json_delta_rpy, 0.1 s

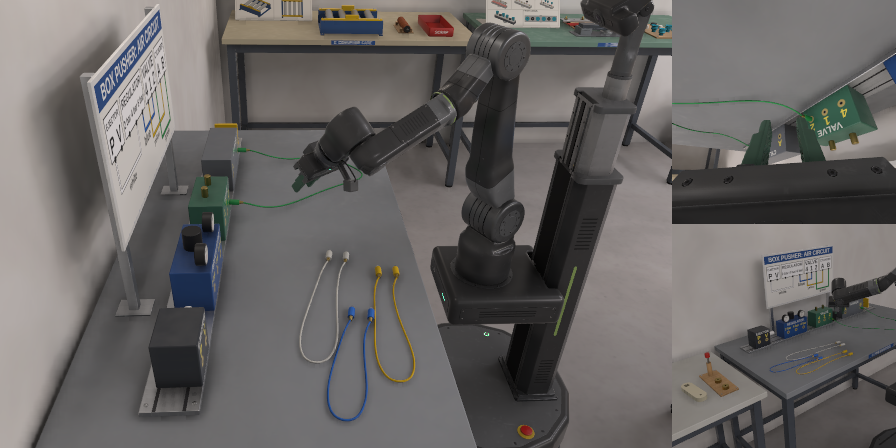R 545 64 161, 41 -46 -79, 75 66 0, 29. Base. Camera 559 1242 791, -7 -84 -53, -100 6 3

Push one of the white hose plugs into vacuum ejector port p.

{"arm": {"position": {"x": -5.7, "y": 8.9, "z": -1.6}, "rotation": {"roll": -0.1, "pitch": -0.2, "yaw": -4.1}}}
